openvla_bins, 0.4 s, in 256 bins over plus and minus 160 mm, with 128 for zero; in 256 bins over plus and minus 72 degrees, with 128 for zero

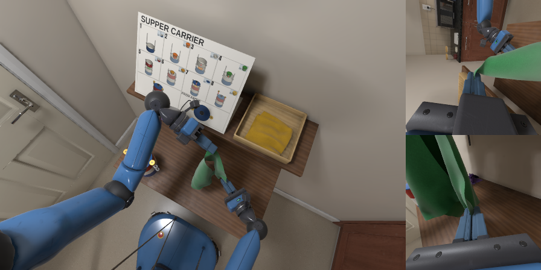R 95 202 860, -46 -64 61, 88 -43 21, 6. L 29 45 645, 74 63 25, -38 8 92, 2. Base. Camera 1037, 2 -40 -92

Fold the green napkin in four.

127 128 128 128 128 128 15 128 128 128 128 128 128 8 128 128 128
